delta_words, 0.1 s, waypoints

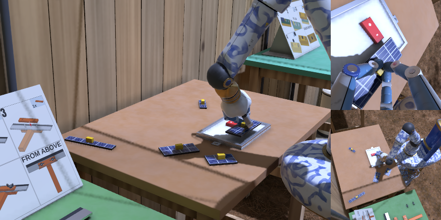R 261 529 1311, 42 73 54, 91 -32 -28, 3, tips 0 -14 147, 3 1 144, -9 7 147. Camera 592, 1 36 93, 100 -2 0

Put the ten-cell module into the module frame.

R left 2 down 6 away 2 ccw 1 tipright 1 close 3t500513493i497500499m512484490
